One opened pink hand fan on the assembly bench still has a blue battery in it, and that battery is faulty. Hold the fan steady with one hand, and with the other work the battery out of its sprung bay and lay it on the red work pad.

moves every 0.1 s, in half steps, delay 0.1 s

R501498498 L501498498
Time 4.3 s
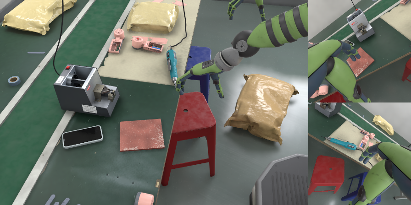C545 R599671547500600500402500521118t515472641i523610644m506610644e702568515 L538682440500600500598500479118t515527641i523390644m506390644e636575399

R501502498 L501502498
R501514498e498516500 L501514498e498516500
R501530498e500534500 L501532498e500534500
R501548498e500550500 L501550498e498550500
R501560498e497556503 L501562498e497558503
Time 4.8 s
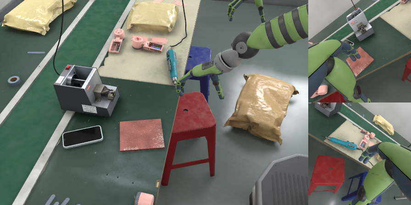C545 R599673547500600500402500521118t515472641i523610644m506610644e702570516 L538685440500600500598500479118t515527641i523390644m506390644e635577399

R501564498e495556503 L501564498e497560505
R501560498e497556503 L501560498e499558502
R501556498e498556500 L501556498e498556500
R501554498e500556500 L501554498e498556500
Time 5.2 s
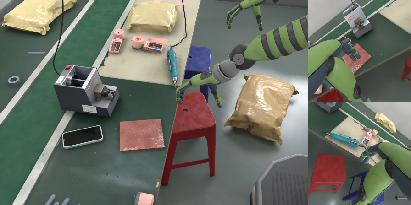C545 R599683547500600500402500521118t515472641i523610644m506610644e701579516 L538695439500600500598500479118t515527641i523390644m506390644e635587399

R502552500e500556500 L501552498e500556500
R501554498e500556500 L501554498e500556500
R501550498e502556500 L501550498e500556498
R501542498e505556497 L501542498e503554495
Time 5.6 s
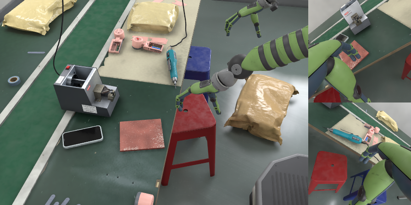C545 R599692547500600500402500521118t515472641i523610644m506610644e701588516 L538704439500600500598500479118t515527641i523390644m506390644e635596399

R501526498e505540497 L501526498e503538495
hold
hold
hold
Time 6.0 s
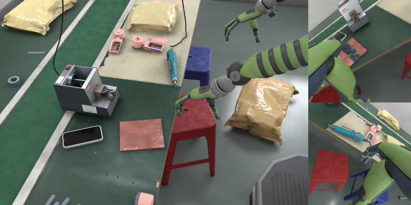C545 R599698547500600500402500521118t515472641i523610644m506610644e702596515 L538709439500600500598500479118t515527641i523390644m506390644e636603399

hold
Lt508495502i501494499m500498500
Lt537471504i504477492m500483500
Lt565426490i509464482m500459492
Lt554392463i510462475m500447479
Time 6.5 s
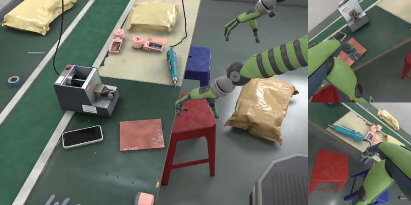C545 R599698547500600500402500521118t515472641i523610644m506610644e702596515 L538710439500600500598500479118t530518644i525380642m506384644e636603399

Lt521406457i508472476m500457474
Lt496446471i505482481
Lm500490489
Lt495492496i501497496
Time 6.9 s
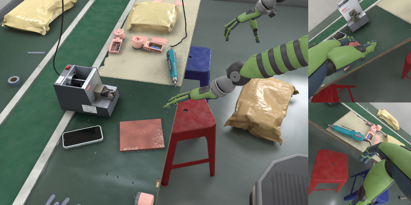C545 R599698547500600500402500521118t515472641i523610644m506610644e702596515 L538710439500600500598500479059t583405604i536337611m506326619e636603399

Lt497496498
Rt511507503i500505499m500502500
Rt543533503i501517495m500514500
Rt569572488i502535483m499531496
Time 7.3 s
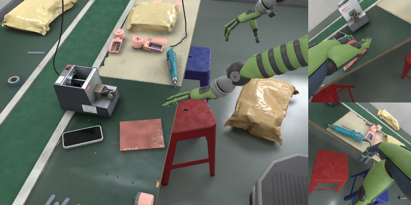C545 R599698547500600500402500521118t518474642i523612644m506611644e702596515 L538710439500600500598500479055t579398600i537334607m506322614e636603399

Rt558602462i503536479m498547485
Rt508609445i502529478m498538483
Rt479574459i501515486m499523485
Rt481531482i501508491m500510491
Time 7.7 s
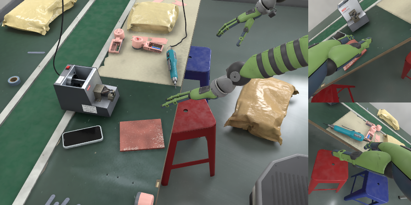C545 R599698547500600500402500521058t594584605i526654621m504660631e702596516 L538710439500600500598500479055t579398600i537334607m506322614e636603399

Rt489507498i498496504m500500499
Rt494489509i491465526m499467519
Rt485472515i489418536m499399515
Rt473455511i492407523m502380471
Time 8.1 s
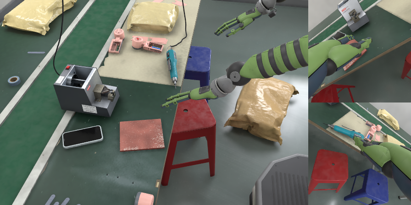C545 R599698547500600500402500521024t569614591i523648626m504658632e702596515 L538710439500600500598500479055t579398600i537334607m506322614e636603399

Rt460446496i497430503m503415437
Rt467460490i501464495m503469449
Rt482477494i501485496m501494479
Rt494493497i500492497m500499494
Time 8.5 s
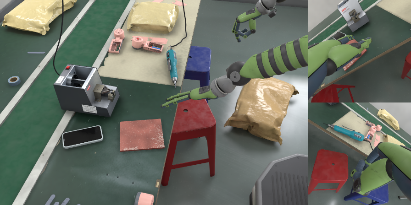C545 R599698547500600500402500521000t528556595i515550647m506535587e702596515 L538710439500600500598500479055t579398600i537334607m506322614e636603399

Rt498497498m500500497 L500498500i500502503m499501502
R485498506500502502500t499499498i500497499 L499496515504502501500i499508510m499508510
R463498515503504503500 L497494538508504500500i498515516m500516517
R431498529504508507500 L492490570513506501500i498514513m500515515
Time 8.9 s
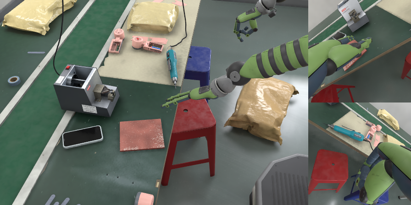C545 R598698547500600500402500521000t522548591i515542644m506534581e701596516 L538710440500600500598500479052t579398600i536337612m506324617e635603399

R403500542504512509500 L489486597518508500500i498516513m500516513
R385502551505514511500 L488482618521510501500i500501501m500501500
R376502555505514511500 L485482625523510501500t499499499i499505504m500505504
R374504556505514513500 L486482629525510500500t498498499i498510507m500512508
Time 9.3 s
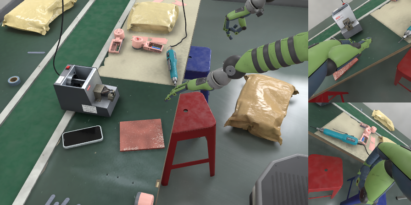C545 R584699553496600502404496527000t522548591i515542644m506534581e691598521 L536708454500600509597502475034t579398600i534355628m506343634e632605400

R371504554507514513500 L486484629525510500500t497498499i498517510m500520513
R371508554507514513500 L487486631525512500500t496497499i498514508m500518510
R371508554507516513500 L487488631525512502500t501501500i500501500m500501501
R372512556508516515500 L485490631527512502500t503503501
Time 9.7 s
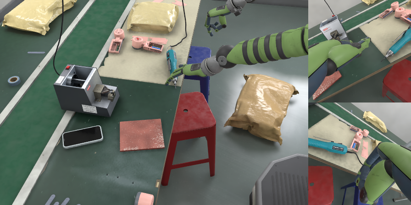C545 R563700563490599505407489534000t522548591i515542644m506534581e674604527 L533706476501598521595505470015t575395599i532370637m506360646e625610404

R372514556508516515500 L485492631527510502500
R374516556508514515500 L484496629527510500500m500499499
R374520556507514513500 L487500631525510500500
R374524556507514513500 L486504629525510500500
